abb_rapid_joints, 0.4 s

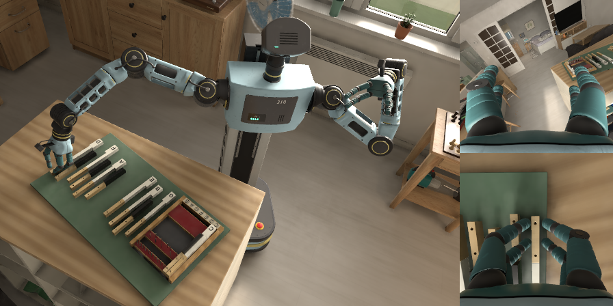R joints 53 116 -83 73 -65 49 -93, 234 -777 35, 26 -25 -93, -69 -72 0, 16, tips 19 -16 131, 19 16 131, -19 17 131, -19 -16 131. L joints 43 49 50 140 -69 97 -92, 278 256 440, 74 -67 -8, -63 -65 -42, 112, tips 19 66 131, 19 -66 131, -19 -66 131, -19 66 131. Torso joints 657. Base. Camera 1109 -341 1184, -63 14 -76, 8 99 12
T_ROB_R: MoveAbsJ [53.1,116.4,-83.2,73.4,-64.9,48.6,-92.9], vmax, fine, tool0;
T_ROB_R: g_MoveTo 16.2;
T_ROB_R: Set_thumb [18.8,-16.2,130.9];
T_ROB_R: Set_index [18.6,16.2,131.1];
T_ROB_R: Set_middle [-18.6,16.5,131.3];
T_ROB_R: Set_ring [-18.6,-16.5,131.1];
T_ROB_L: MoveAbsJ [43.2,48.8,50.2,140.2,-69.2,97.3,-91.9], vmax, fine, tool0;
T_ROB_L: g_MoveTo 111.7;
T_ROB_L: Set_thumb [18.6,66.1,131.0];
T_ROB_L: Set_index [18.6,-66.2,131.0];
T_ROB_L: Set_middle [-18.6,-66.2,131.0];
T_ROB_L: Set_ring [-18.6,66.2,131.0];
Set_torso [656.8];
Set_base [0.0,0.0,0.0];

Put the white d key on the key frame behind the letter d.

T_ROB_R: MoveAbsJ [52.9,116.2,-83.2,73.4,-65.0,48.5,-92.5], vmax, fine, tool0;
T_ROB_R: g_MoveTo 7.4;
T_ROB_R: Set_thumb [18.8,-12.2,130.9];
T_ROB_R: Set_index [18.6,11.2,131.1];
T_ROB_R: Set_middle [-18.6,10.5,131.3];
T_ROB_R: Set_ring [-18.6,-11.5,131.1];
